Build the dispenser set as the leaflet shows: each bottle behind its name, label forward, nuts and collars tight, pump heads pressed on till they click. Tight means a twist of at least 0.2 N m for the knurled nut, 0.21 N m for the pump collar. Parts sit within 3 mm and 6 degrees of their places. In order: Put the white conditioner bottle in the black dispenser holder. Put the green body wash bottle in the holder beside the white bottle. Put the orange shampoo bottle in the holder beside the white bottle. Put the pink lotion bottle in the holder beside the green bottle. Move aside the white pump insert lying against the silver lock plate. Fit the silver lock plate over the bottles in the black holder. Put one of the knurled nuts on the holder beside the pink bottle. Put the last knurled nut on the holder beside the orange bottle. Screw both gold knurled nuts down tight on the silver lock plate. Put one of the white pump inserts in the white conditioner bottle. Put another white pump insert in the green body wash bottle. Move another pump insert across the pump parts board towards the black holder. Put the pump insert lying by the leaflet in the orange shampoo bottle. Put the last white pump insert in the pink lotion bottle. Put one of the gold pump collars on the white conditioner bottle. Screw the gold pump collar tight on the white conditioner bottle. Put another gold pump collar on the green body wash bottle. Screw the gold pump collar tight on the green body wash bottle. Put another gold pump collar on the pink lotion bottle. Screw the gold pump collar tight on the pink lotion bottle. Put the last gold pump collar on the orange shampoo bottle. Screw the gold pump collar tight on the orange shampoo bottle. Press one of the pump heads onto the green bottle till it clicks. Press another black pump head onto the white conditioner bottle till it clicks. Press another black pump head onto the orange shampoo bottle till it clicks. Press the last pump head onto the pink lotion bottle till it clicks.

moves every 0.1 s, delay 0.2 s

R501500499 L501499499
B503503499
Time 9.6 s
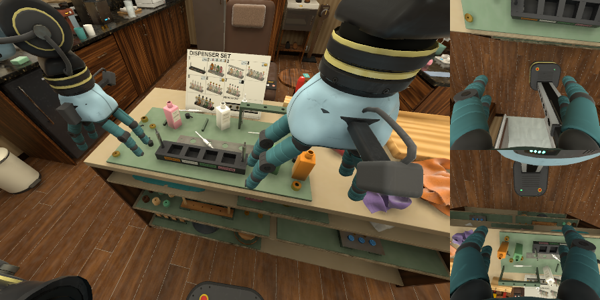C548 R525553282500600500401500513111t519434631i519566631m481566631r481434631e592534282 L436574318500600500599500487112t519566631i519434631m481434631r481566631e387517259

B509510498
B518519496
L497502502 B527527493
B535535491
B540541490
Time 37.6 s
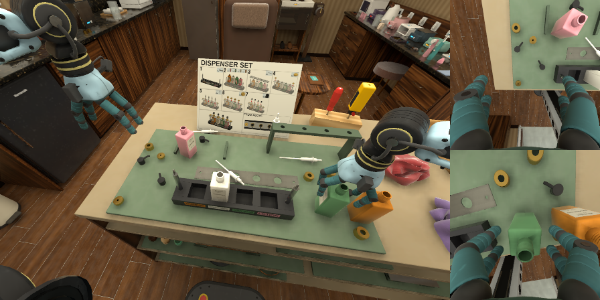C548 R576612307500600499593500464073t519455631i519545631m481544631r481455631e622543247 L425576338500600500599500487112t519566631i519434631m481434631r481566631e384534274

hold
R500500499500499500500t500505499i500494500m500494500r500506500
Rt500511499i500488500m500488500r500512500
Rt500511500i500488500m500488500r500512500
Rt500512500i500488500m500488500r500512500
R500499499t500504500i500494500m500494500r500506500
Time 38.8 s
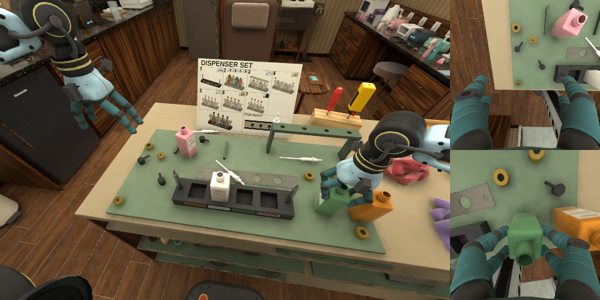C548 R576612307500600499594500465044t519470631i519531631m481530631r481470631e622543247 L425576338500600500599500487112t519566631i519434631m481434631r481566631e384534274

R496481502501497500500
R486470510500488500500r500524493
R472465522500475500500
R459465531500464500500
R451467536500457500500
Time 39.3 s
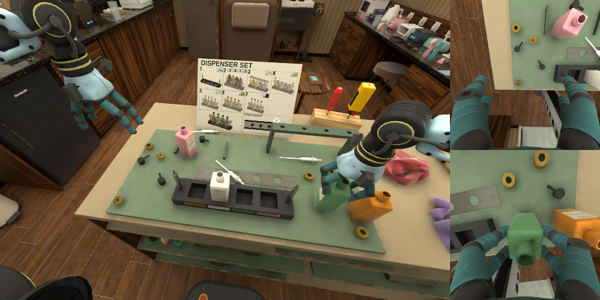C548 R570603312500600500598500483044t519470630i519531631m481530631r481470631e620540251 L425576338500600500599500487112t519566631i519434631m481434631r481566631e384534274

R447472533500454500500
R444478525500453501500
R443487514501453501500
R442494504501452501500
R442502495501452501500e468498528
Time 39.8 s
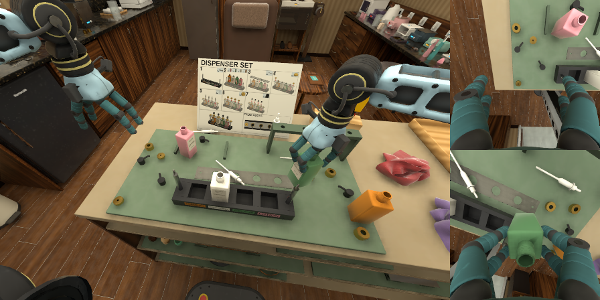C548 R550593323501600499591500542044t519470630i519531631m481530631r481470631e605532270 L425576338500600500599500487112t519566631i519434631m481434631r481566631e384534274

R441508487500452501500e468500526
R442513481500454501500e468502524
R444515477500456501500e469505522
R451516476500462501500e472506519
R461513479500470501500
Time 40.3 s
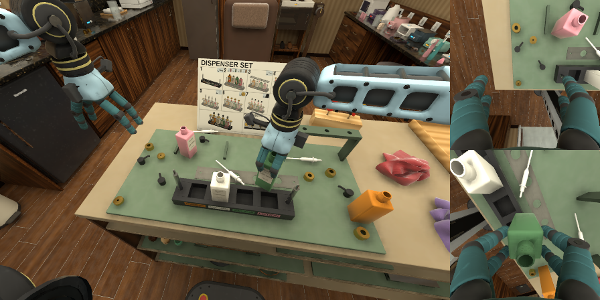C548 R523597317501600500538500593044t519470630i519531631m481530631r481470631e591532281 L425576338500600500599500487112t519566631i519434631m481434631r481566631e385534274

R474510485500479501500
R487505491
hold
hold
R501500499500500501500
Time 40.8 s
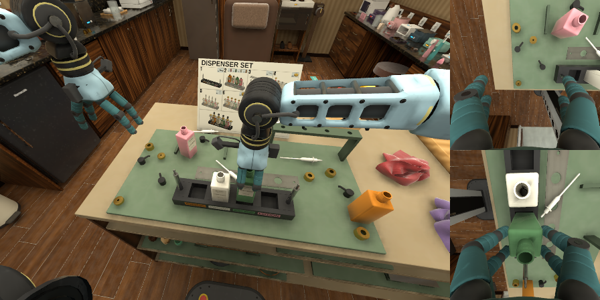C548 R514600313501600500515500599044t519470630i519531631m481530631r481470631e585534285 L425576338500600500599500487112t519566631i519434631m481434631r481566631e385534274

hold
hold
R501501498501499500500
R501503497
R501504497501499499500
R501504498
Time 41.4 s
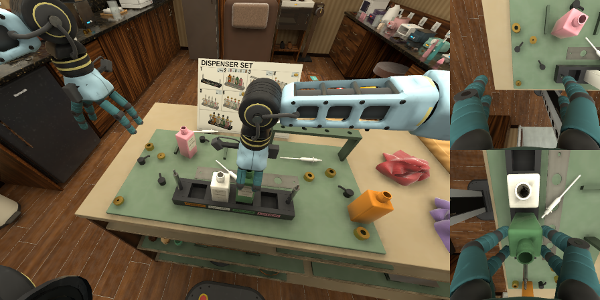C548 R514601312500600500514500599044t519470630i519531631m481530631r481470631e585534285 L425576338500600500599500487112t519566631i519434631m481434631r481566631e385534274

R501503498
R501503498
R501503498
R501503499
R501502499
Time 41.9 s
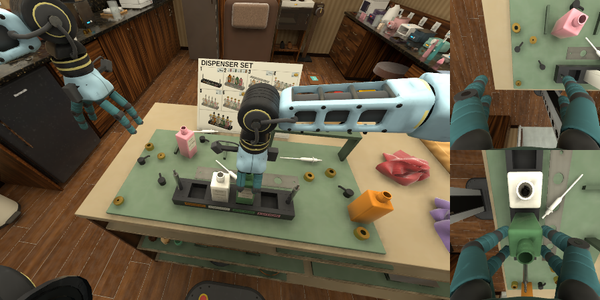C548 R514603312501600501514499599044t519470630i519531631m481530631r481470631e585534286 L425576338500600500599500487112t519566631i519434631m481434631r481566631e385534274

R501502499
R501504499
R501505499
R501506499
R501507499
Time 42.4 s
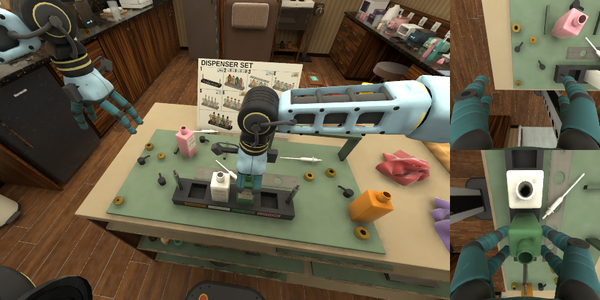C548 R514605312501600501514499599044t519470630i519531631m481530631r481470631e584535286 L425576338500600500599500487112t519566631i519434631m481434631r481566631e385534274

R501507498
R501507498
R501506499
R501506499
R501505499
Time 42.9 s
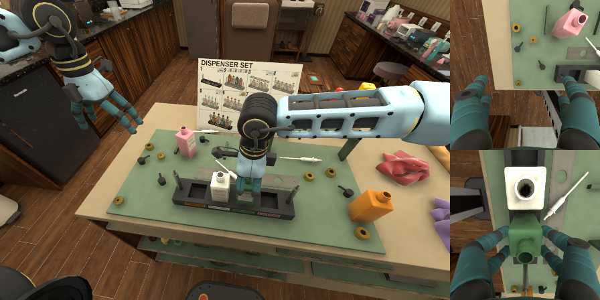C548 R514608312501600501514499599044t519470630i519531631m481530631r481470631e584537286 L425576338500600500599500487112t519566631i519434631m481434631r481566631e385534274

R501504499
R501503499
R501502499
hold
hold
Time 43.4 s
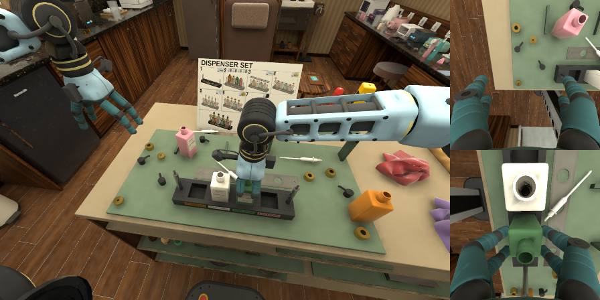C548 R514610312501600501514499599044t519470630i519531631m481530631r481470631e584537287 L425576338500600500599500487112t519566631i519434631m481434631r481566631e385534274

R500501499500499500500t500509498i500484496m500484496r500515497
Rt500502500i500497500m500497500r500503500
Rt500498500i500502500m500502500r500498500
Rt500496500i500504500m500504500r500496500
Rt500496500i500504500m500504500r500496500
R501500498
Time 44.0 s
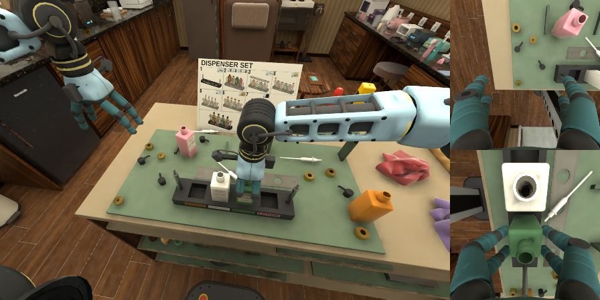C548 R514610312501600501513499599048t519469631i519533631m481532631r481468631e584538287 L425576338500600500599500487112t519566631i519434631m481434631r481566631e385534274

Rt500498500
hold
Rm500501500r500499500
hold
R508499499t500490501i500509500m500510500r500490500
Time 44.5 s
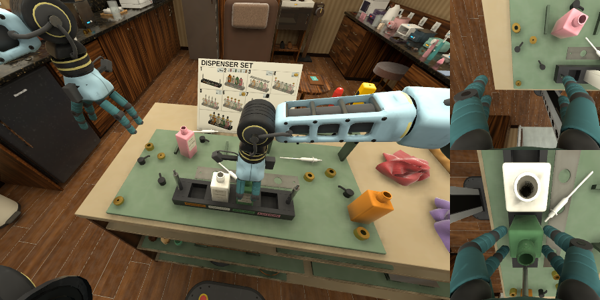C548 R514610312501600501513499599055t519465630i519536631m481535631r481465631e584538287 L425576338500600500599500487112t519566631i519434631m481434631r481566631e385534274

R520497497
R537494495500501499500
R553491492e541495474
R565490491499501498500e549495465
R572489490499502498500
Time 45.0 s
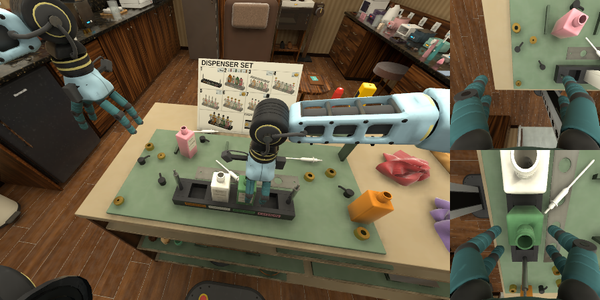C548 R524608311501600501514499599073t519455631i519544631m481545631r481456631e593537282 L425576337500600500599500487112t519566631i519434631m481434631r481566631e385534274

R575489490499502497500
R575488490499502497500
R575488490499502497500
R575488490499502497500
R575489490499502497500e529514448
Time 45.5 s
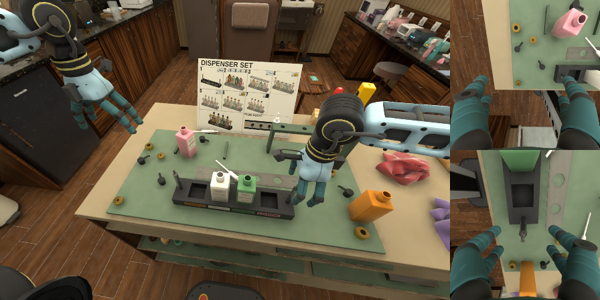C548 R555604307503600500516499599073t519455631i519544631m481545631r481455631e614539262 L425576338500600500599500487112t519566631i519434631m481434631r481566631e384534274

R575489490499502497500e523515450
R573489490499502497500e518516453
R569489490499502497500
R561490491499502497500
R549492493
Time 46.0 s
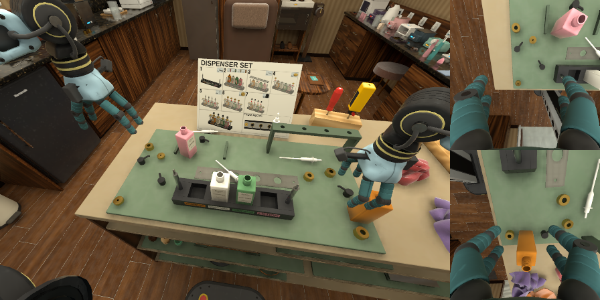C548 R586599304506600500519499598073t519455631i519544631m481545631r481455631e625546240 L425576338500600500599500487112t519566631i519434631m481434631r481566631e384534274

R533495495
R518497497
hold
hold
hold
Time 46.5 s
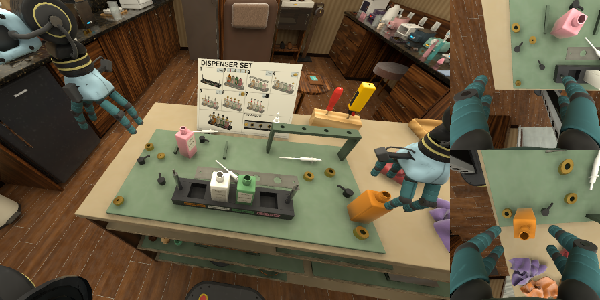C548 R600597302507600499520500598073t519455631i519544631m481545631r481455631e626550233 L425576338500600500599500487112t519566631i519434631m481434631r481566631e384534274

R500499499500500499500
R500501499
R500510499500501499500
R500520498500502499500
R500530498
R501535497500502499500
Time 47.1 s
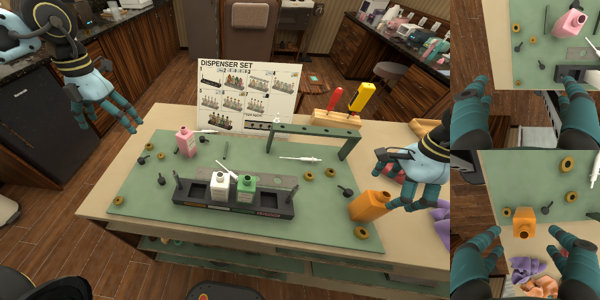C548 R600600302509600498521500598073t519455631i519544631m481545631r481455631e626551233 L425576338500600500599500487112t519566631i519434631m481434631r481566631e384534274

R501531498500502500500
R502524498
R501514499
hold
hold
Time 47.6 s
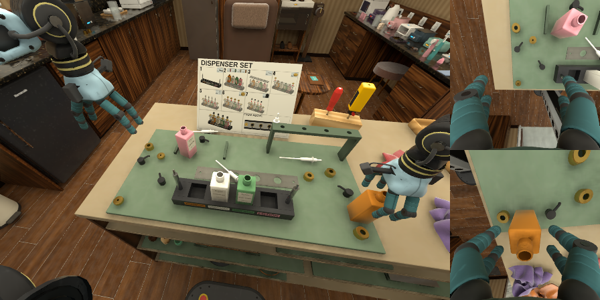C548 R601611302509600498523500597073t519455631i519544631m481545631r481455631e626553233 L425576338500600500599500487112t519566631i519434631m481434631r481566631e384534274

hold
R500500499500499500500t500505500i500494500m500494500r500506500
Rt500511500i500488500m500488500r500513500
Rt500511500i500488500
Rt500511500i500488500m500488500r500512500
R500499499500501500500t500503499i500496499m500496499r500504499
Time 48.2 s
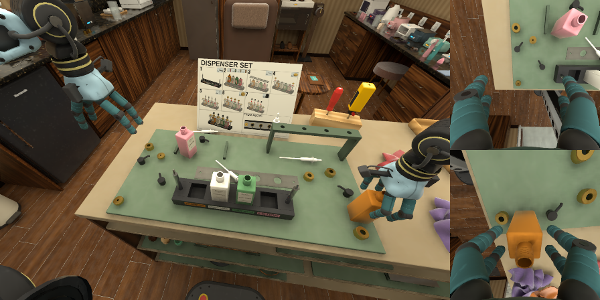C548 R601613302509600498522500597055t519464632i519536631m481536631r481465631e626553233 L425576338500600500599500487112t519566631i519434631m481434631r481566631e384534274

Rt500508498i500488498m500487498r500513498
Rt500513497i500479495m500479495r500521495
Rt500516496i500474493m500475493r500526493
Rr500525493
Ri500476493
